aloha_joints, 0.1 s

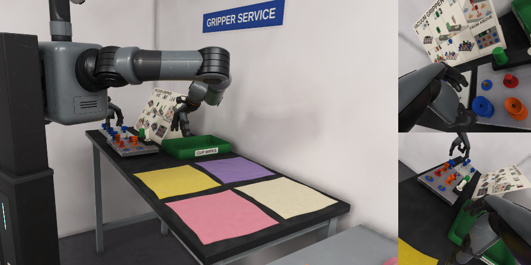R joints 66 80 -82 106 -61 39 132, 488 -136 147, -1 1 -100, 34 94 1, 96, tips 17 -13 122, 29 106 123, 6 107 125, -18 107 121. L joints -12 35 -8 136 12 -82 35, 457 295 110, 2 0 -100, -99 -16 -2, 54, tips 17 -11 123, 27 -82 125, 6 -82 125, -13 -40 66. Torso joints 718. Base. Camera -471 -973 452, 77 59 -24, 62 -79 4
[-0.213, 0.603, -0.148, 2.378, 0.213, -1.423, 0.615, 0.56, 0.017, -0.011, 0.123, 0.027, -0.082, 0.125, 0.006, -0.082, 0.125, -0.013, -0.040, 0.066, 1.156, 1.403, -1.440, 1.856, -1.070, 0.677, 2.302, 1.00, 0.017, -0.013, 0.122, 0.029, 0.106, 0.123, 0.006, 0.107, 0.125, -0.018, 0.107, 0.121, 0.718, 0.000, 0.000, 0.000]

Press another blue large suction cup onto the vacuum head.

[-0.161, 0.619, -0.066, 2.292, 0.285, -1.423, 0.587, 0.57, 0.017, -0.011, 0.123, 0.027, -0.082, 0.125, 0.006, -0.083, 0.125, -0.013, -0.040, 0.067, 1.156, 1.402, -1.440, 1.857, -1.071, 0.677, 2.302, 1.00, 0.017, -0.013, 0.122, 0.029, 0.106, 0.124, 0.006, 0.107, 0.125, -0.018, 0.107, 0.121, 0.718, 0.000, 0.000, 0.000]
